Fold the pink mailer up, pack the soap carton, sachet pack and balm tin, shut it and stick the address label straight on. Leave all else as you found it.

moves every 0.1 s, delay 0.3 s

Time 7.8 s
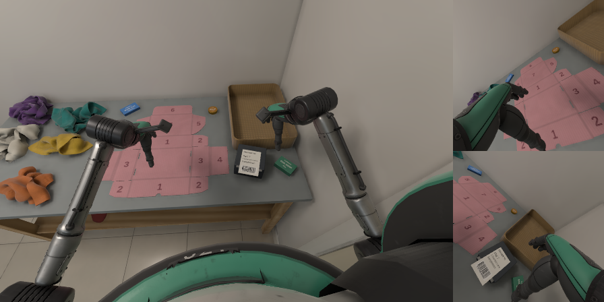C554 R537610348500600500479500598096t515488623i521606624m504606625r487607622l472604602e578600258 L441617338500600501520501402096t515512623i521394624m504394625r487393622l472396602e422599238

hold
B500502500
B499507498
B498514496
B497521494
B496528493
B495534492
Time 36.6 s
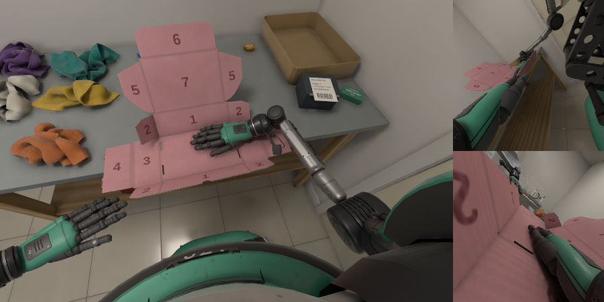C560 R499640329458590494411457483031t556603575i527644596m504654601r482645598l460622586e571597265 L426628261533591526429542443029t555396574i527356597m505346602r482355597l461380589e421572164

Ri499495505l500500501 L504504502
Rt502499501i499495506r500490510l500500501 L514513505499501500500
Rt494501502 L521520509499502501500
Rt500499502i499494506m500484516 L520516514499503502500
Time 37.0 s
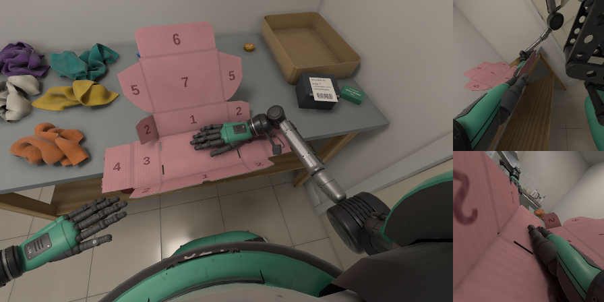C560 R499640329458590494411457483031t556603574i527644596m505654601r483645597l460623585e571597265 L427628261532591526429541443029t555396574i527356597m505346602r482355598l461380589e421572164

Rt499500502i499494506m500483516l500500499 L511506519499504502500
Ri500494506 L496489524497504503500
Rt498500501 L486476529496506505500
Rt496500501i500494507 L488470535496510506500
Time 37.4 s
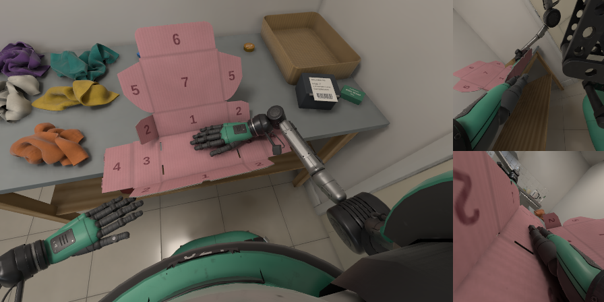C560 R499640329458590494411457483031t555604575i526644596m504654601r482645597l460623586e571598265 L434635265532592523426539445029t555396574i527356597m505346602r482355598l461380589e419576168

Rm501484515 L496472539497514505500r499499498
Rt495501501r501490509l500500501 L506479538498517503500
Rt498500501i500493507 L514487533499518502500m500499498r499498497
L521493528500519501500m500499498r500499499
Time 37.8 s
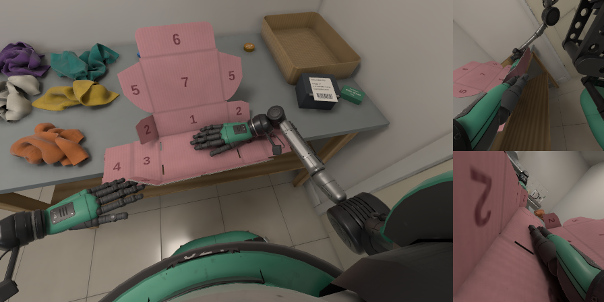C560 R499640329458590494411457483030t553604575i526644596m504654602r482645598l460623584e571598265 L430625277527595515417531453029t555396574i527356597m505346602r483357599l461380589e402577183

Rt497501501m501484514r501490510 L522497523501517500500
Rr501489510 L514499514501509499500m500498497r500500501
L499502504500501499500m500498498
Rt499500501i500493508m501483515 L476505496500493499500m500499499
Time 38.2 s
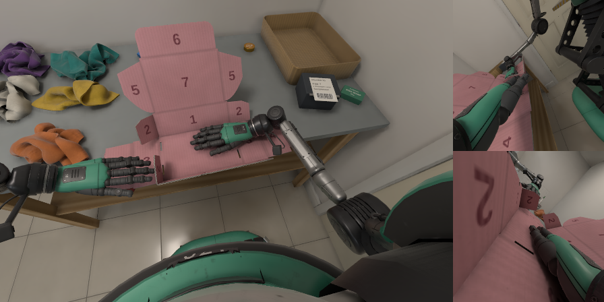C560 R499640329457590494411457483029t552604575i526644596m504654602r482644597l460623585e571598264 L437620289526596506406527477028t555396574i527356597m504349604r482355597l461380589e395580205

Rt500499501r501490510 L459508491501487498500
Ri500492508 L453511489501485498500m500499500
Rt500499500m501483516r502490510 L454512487501485498500m500500501
Ri500492508r502489511 L456513484501485497500
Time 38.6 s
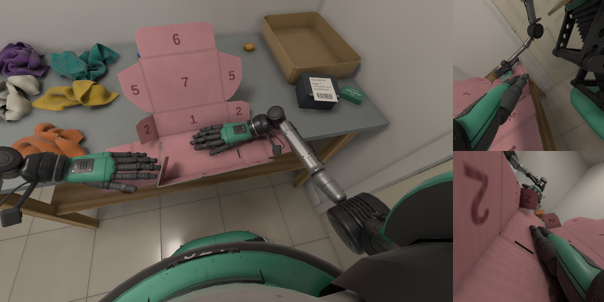C560 R498640329457590494411457483029t552605575i527644596m504654601r482644597l460623585e571598264 L432621290528596507407529476029t555396574i527356597m504346601r482355597l461380588e395578200

Rm501483516 L458515480502484496500m500501500
Ri500492509r501489511 L460517477503484495500m500499499
Rr501490511 L463520476503485494500m500500499
L467526478504486494500
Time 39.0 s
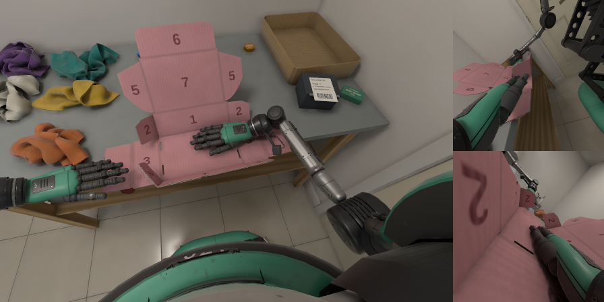C560 R498640329457590494411457483029t552605574i527644596m505654601r483645597l460623585e571598264 L413626283530594516417534456029t555396574i527356597m504346602r482355598l461380588e399578188

Rt502499501 L476533484504488494500m500501501
Rt501500501r501490510 L492542492504494494500
Rt502499501r500491509 L511542502504499495500e509516515
Rt499500501 L530525512503502497500
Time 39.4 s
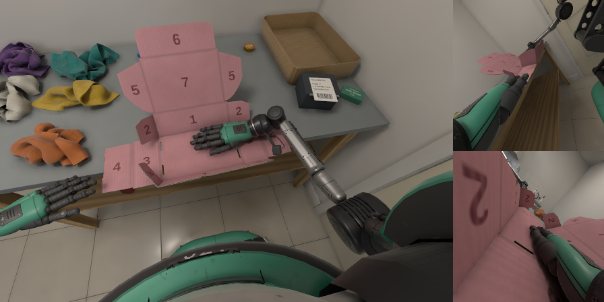C560 R499640329457590494411457483029t552605574i527644596m505654602r483645598l460623585e571598264 L397636274534589529432545442029t555396574i527356597m504347602r482355598l461379588e407582184

Rt499500500r500490509 L537508515502503498500
Ri499492508r500491509 L525501510
Rm500482516
Rt499500501r501490509
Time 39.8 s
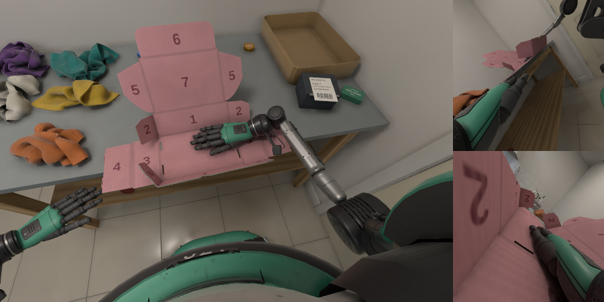C560 R499640329457590494411457483029t552605574i527644596m505654602r483645598l460623585e571598264 L405649276540585534436553444029t555396574i527356597m504347602r482355598l461379588e412587187

Ri499491509
hold
L500500502
Rr501489510 L500489505499501501500
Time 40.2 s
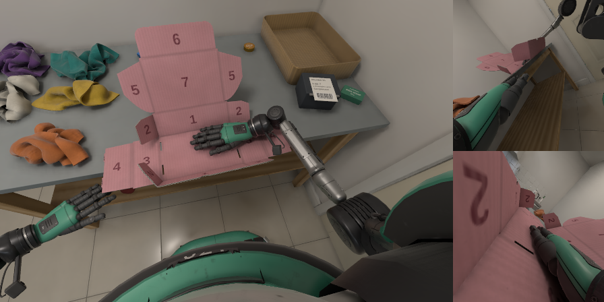C560 R499640329457590494411457483029t552605574i527644596m504654602r482645598l460623585e571598264 L409649277541585535436553445029t555396574i527356597m504347602r482355598l461379588e413588187

Ri500491509 L500473508499502501500
Rm501482516 L500463512498504503500
L500460515496506504500
Rr501489511 L504464520496507504500e477488508
